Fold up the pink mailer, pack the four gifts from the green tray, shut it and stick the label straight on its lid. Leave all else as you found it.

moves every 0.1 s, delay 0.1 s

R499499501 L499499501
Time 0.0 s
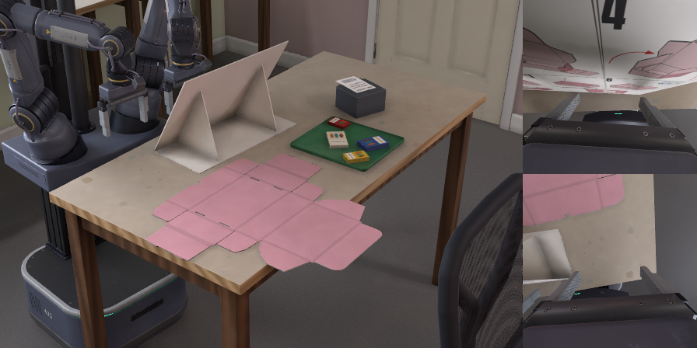C531 R412739711500600500430500429110e338670735 L447751769500600500430500428110e434669842

R499498501 L499498501
R499494501e500495500 L499494500e500495499
R500489501e501489500 L500489500e500488499
R500483500e501482500 L500483500e501482499
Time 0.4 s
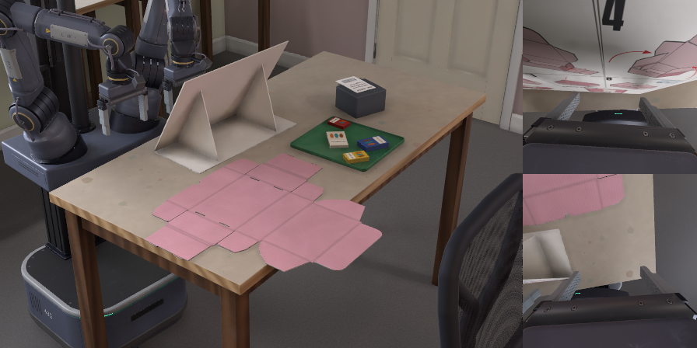C531 R412737711500600500430500429110e338668735 L447749768500600500430500428110e433667842

R499479500e501479500 L499479501e501479500
R499474501e500478500 L499474501e500478501
R499473501e500478500 L499473501e499478501
R500474501e500478500 L500474501e499478500
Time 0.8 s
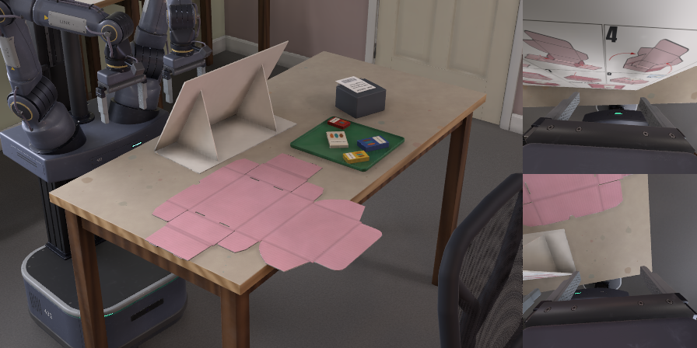C531 R412727711500600500430500429110e338659735 L446739769500600500430500428110e433658843

R500476500e500478500 L500476501e500478500
R499477501e500479500 L499478501e500478500
R499479501e500479500 L499479501e501479499
R499478501e500479500 L499478500e500479499
